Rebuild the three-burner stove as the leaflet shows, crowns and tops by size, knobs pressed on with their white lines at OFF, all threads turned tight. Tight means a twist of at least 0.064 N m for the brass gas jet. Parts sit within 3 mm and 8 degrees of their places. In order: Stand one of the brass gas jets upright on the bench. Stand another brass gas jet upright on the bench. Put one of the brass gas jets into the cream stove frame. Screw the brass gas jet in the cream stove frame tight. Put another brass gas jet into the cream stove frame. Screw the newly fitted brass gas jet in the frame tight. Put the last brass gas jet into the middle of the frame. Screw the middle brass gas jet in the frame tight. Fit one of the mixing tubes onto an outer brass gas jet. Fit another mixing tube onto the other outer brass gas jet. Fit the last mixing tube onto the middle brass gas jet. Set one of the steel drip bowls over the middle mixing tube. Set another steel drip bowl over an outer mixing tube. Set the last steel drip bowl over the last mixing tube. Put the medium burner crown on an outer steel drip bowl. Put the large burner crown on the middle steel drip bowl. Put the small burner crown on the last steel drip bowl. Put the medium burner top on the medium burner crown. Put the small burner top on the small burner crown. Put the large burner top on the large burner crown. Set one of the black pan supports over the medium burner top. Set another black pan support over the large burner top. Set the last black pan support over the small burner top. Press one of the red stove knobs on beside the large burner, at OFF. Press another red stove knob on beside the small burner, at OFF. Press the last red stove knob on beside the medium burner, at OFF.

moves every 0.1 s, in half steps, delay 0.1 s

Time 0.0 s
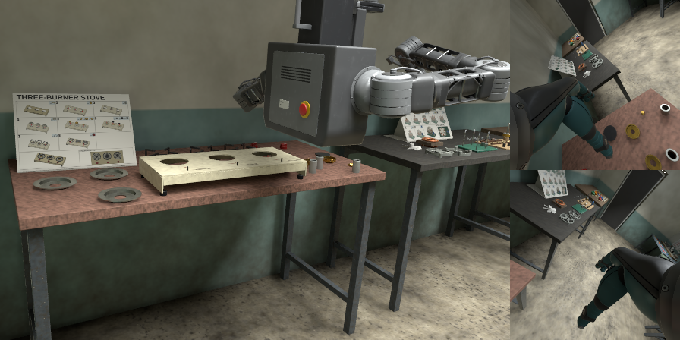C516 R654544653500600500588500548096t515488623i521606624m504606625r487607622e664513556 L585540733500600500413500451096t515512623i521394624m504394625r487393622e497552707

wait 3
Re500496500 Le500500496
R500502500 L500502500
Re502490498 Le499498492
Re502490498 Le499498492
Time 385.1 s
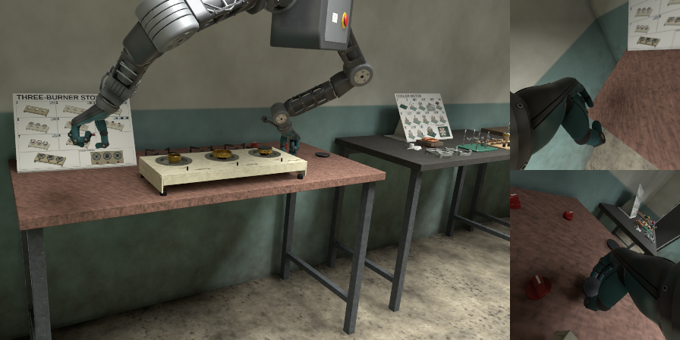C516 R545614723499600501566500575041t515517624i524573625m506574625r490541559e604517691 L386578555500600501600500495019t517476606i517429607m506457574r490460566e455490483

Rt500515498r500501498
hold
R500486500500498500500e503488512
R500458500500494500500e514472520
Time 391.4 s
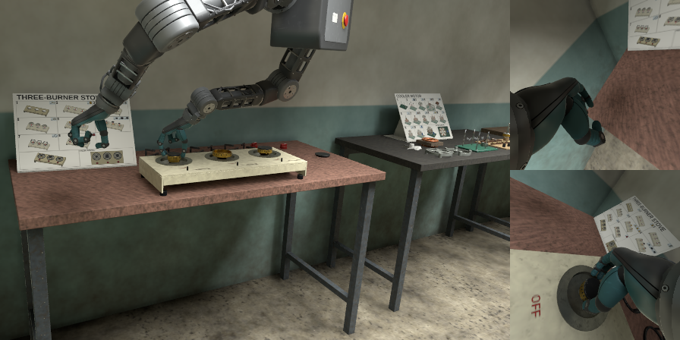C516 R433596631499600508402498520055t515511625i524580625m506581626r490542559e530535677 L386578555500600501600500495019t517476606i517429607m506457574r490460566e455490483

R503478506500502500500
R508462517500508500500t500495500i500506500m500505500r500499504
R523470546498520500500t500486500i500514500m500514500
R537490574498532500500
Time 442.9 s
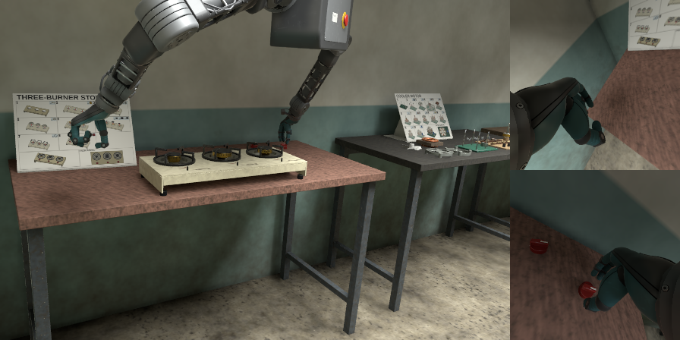C516 R545612789499600500468500595048t515515624i524578625m507578625r490540566e585491725 L386578555499600501600501495019t517476606i517429607m506457574r490460566e455490483

R500526500
hold
hold
Rt500506500i500495500m500495500
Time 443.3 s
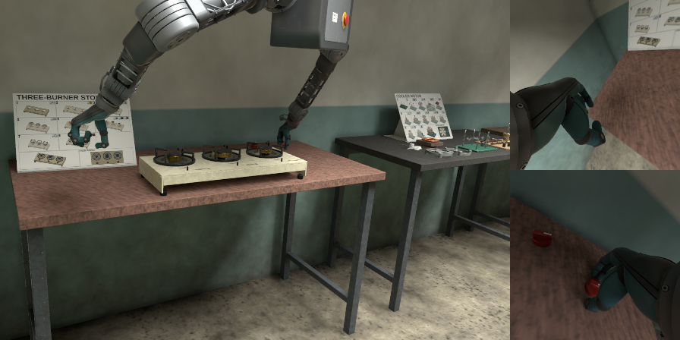C516 R545618789500600500467500595048t515515624i524578625m507578625r490540566e583497723 L386578555500600501600500495019t517476606i517429607m506457574r490460566e455490483

hold
Ri500495500
Rt500505500i500495500m500495500
Rt500504500i500495500
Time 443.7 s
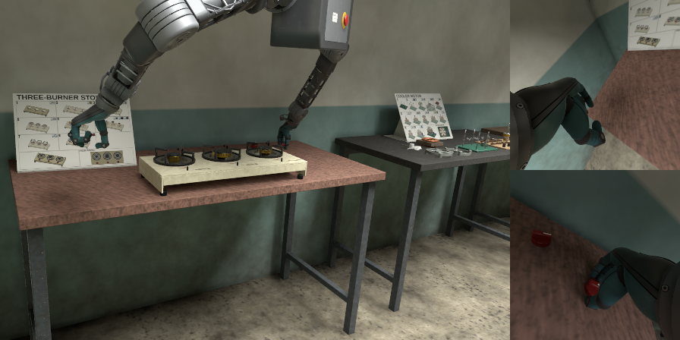C516 R545618789500600500467500595038t515520625i524574625m507573625r490540566e583497723 L386578555500600501600500495019t517476606i517429607m506457574r490460566e455490483

Rt500504500i500495500m500496500
Rt500504500i500495500m500495500
Rt499500500i500495500m499500500
Rt500508498i499497499m499497499r500500499
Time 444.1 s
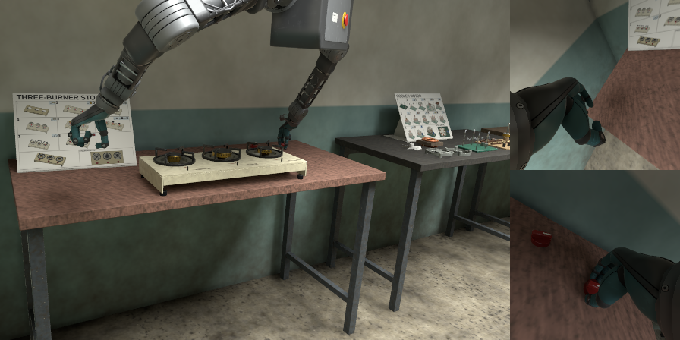C516 R545618789500600500467500595031t515523625i524568626m507570625r490540566e583497723 L386578555500600501600500495019t517476606i517429607m506457574r490460566e455490483

Rt501522494i499492497m499492497r500500497
Rt504534488i498486495m500485494
Rt504534487i498483495m500484494r500500497
R500494500t504534487i498482494m499482493r500500497
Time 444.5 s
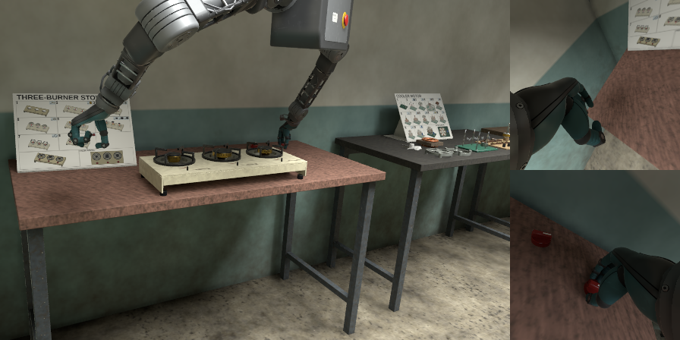C516 R545618789500600500467500595028t515526624i524567625m506569625r490540564e583497723 L386578555500600501600500495019t517476606i517429607m506457574r490460566e455490483

R500472500m499482493
R500442502r500500497
R500412502r500501497
R500394500
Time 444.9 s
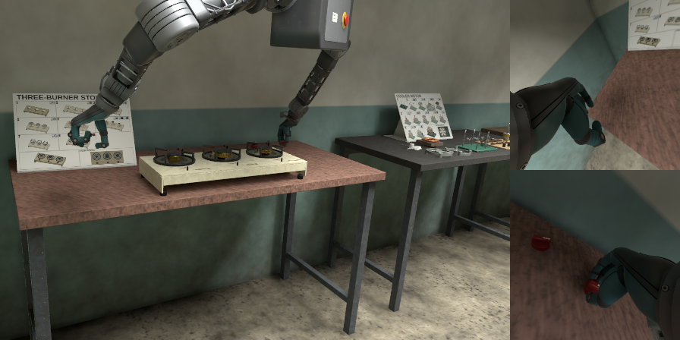C516 R545610789500600501467499595027t515526624i525567625m506569625r490540560e586486726 L387578555500600501600500495019t517476606i517429607m506457574r490460566e455490483

R499386494r500501497
R496388484
R487400459498492500500
R478420434498484500500r500501499
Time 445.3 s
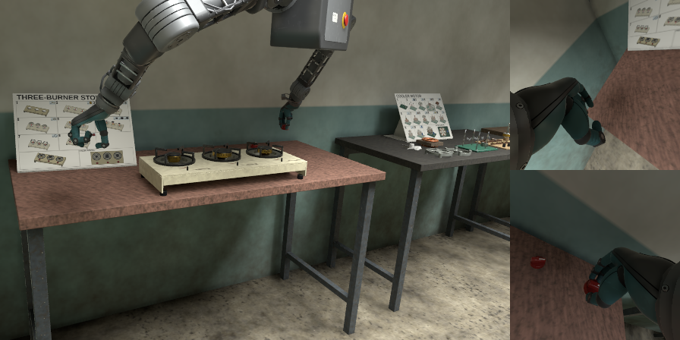C516 R544591788500600501467499595027t515526624i525566625m506569625r490542557e589468729 L387578555500600501600500495019t517476606i517429607m506457574r490460566e455490483

R469450411498476500500
R464474398500472500500
R463492390498470500500
R461498390498470500500
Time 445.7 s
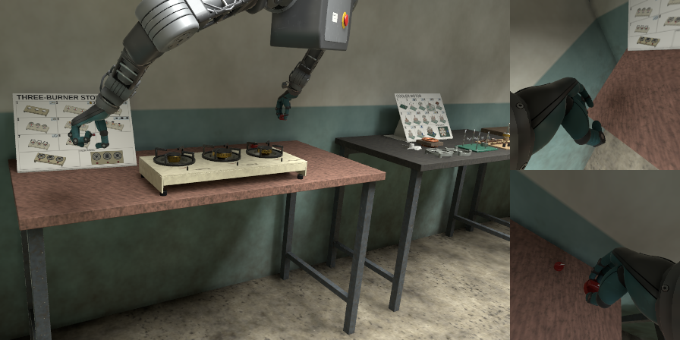C516 R539579772500600501454499589027t515526624i525566625m506569625r490542556e589452728 L386578555500600501600500495019t517476606i517429607m506457574r490460566e455490483

R461500392498470500500
R461500390500470502500
R461502390500470502500
R461502390498472500500
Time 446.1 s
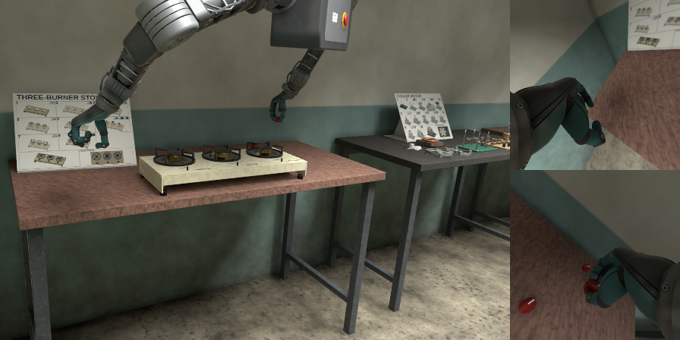C516 R532579750500600501437499578027t515526624i525566625m506569625r490542556e590451728 L386578555500600501600500495019t517476606i517429607m506457574r490460566e455490483

R461502390498472498500t505534486r500501499
R463500390500472500500
R461500390500470500500
R461500390498472500500
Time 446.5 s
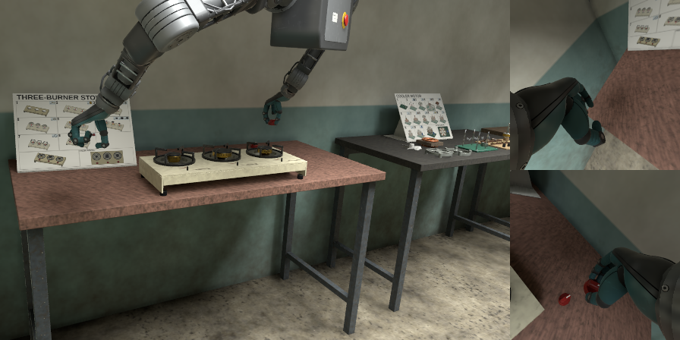C516 R524579728500600501423500564027t516526624i525567625m506569625r490543556e589455728 L386578555500600501600500495019t517476606i517429607m506457574r490460566e455490483

R461500390498472500500
R463500390498472500500
R463500390500470500500
R461500390500470500500
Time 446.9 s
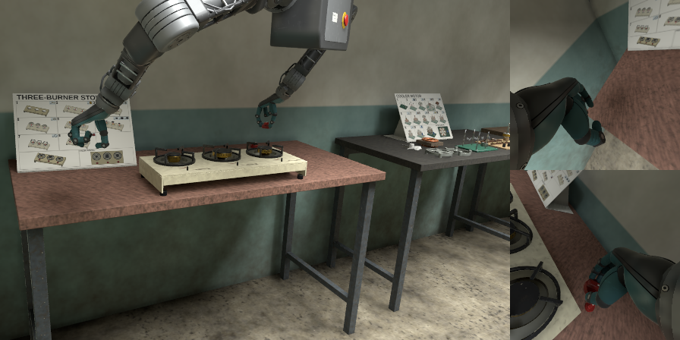C516 R517579705500600500412500547027t516526624i525567625m506569625r490543555e589464729 L387578555500600501600500495019t517476606i517429607m506457574r490460566e455490483

R461500390500470500500
R461500390498472500500
R461500392498472500500
R461500390498472500500
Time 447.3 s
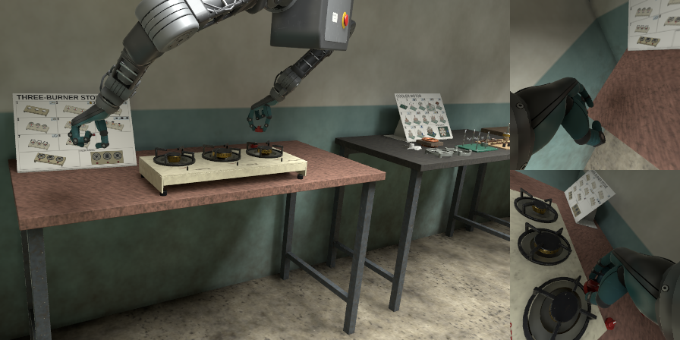C516 R509579683500600500404500528027t516526624i525567625m506569625r490543555e589479727 L386578555500600500600500495019t517476606i517429607m506457574r490460566e455490483

R461500390500470500500
R463500390500470500500e468594470
R461500390500472500500e460592466
R461500390500472500500e453590461
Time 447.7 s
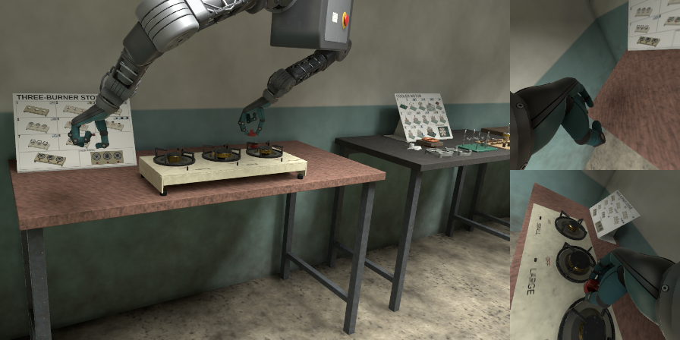C516 R502579661500600500400500509027t516526624i525567625m506569625r490543555e585498722 L387578555500600500600500495019t517476606i517429607m506457574r490460566e455490483

R461500390500470500500
R463508392498470500500
R468530403498466500500
R475556420500466500500
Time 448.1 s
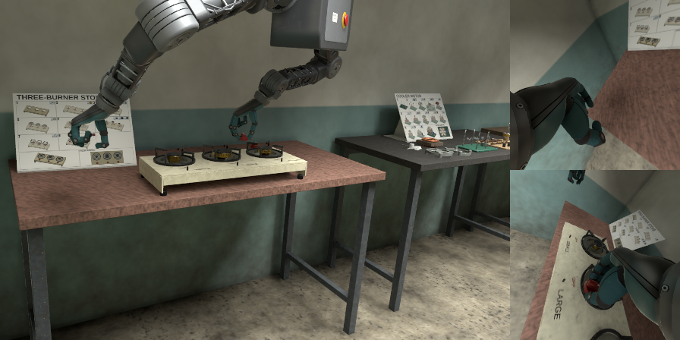C516 R494580639500600500401500489027t516526624i525567625m506569625r490543555e575515713 L386578555500600501600501495019t517476606i517429607m506457574r490460566e455490483

R482568454500470502500
R491562479500478500500
R500540498498488500500
hold
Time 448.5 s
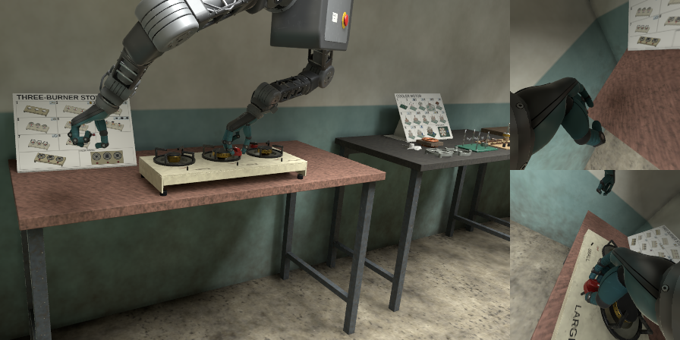C516 R490591628500600501405500469027t516526624i525567625m506569625r490543555e568523707 L386578555500600500600501495019t517476606i517429607m506457574r490460566e455490483

hold
R500498500500500500500
hold
hold
R502508498504498502500e494504499
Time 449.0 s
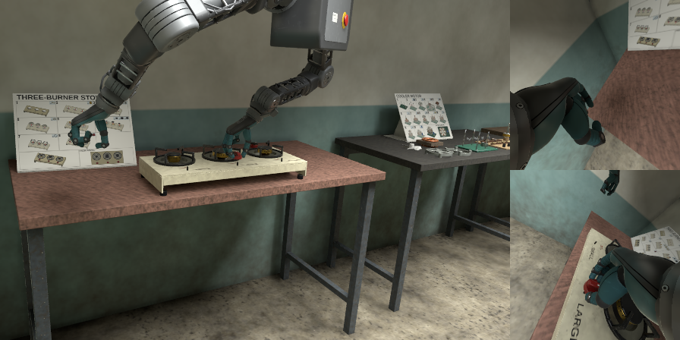C516 R490593628500600500406500467027t516526624i525567625m506569625r490543555e567523707 L386578555500600501600500495019t517476606i517429607m506457574r490460566e455490483

R504516498509496505500
R506518497509496505500
R504514498
R502514500
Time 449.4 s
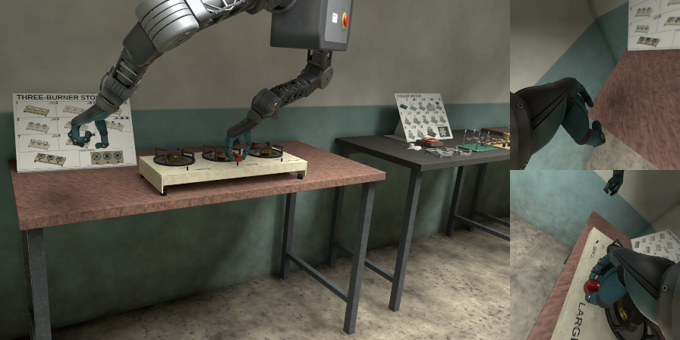C516 R491596628497600504406499465027t516526624i525567625m506569625r490543555e567524706 L386578555500600501600500495019t517476606i517429607m506457574r490460566e455490483

R500512500
hold
R498504500
hold
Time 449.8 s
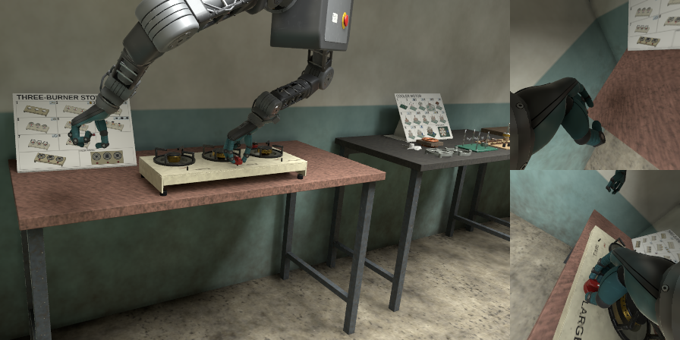C516 R491598628497600505406499465027t516526624i525567625m506568625r490543555e567525705 L386578555500600501600500495019t517476606i517429607m506457574r490460566e455490483

hold
hold
R500506500
R500514500
hold
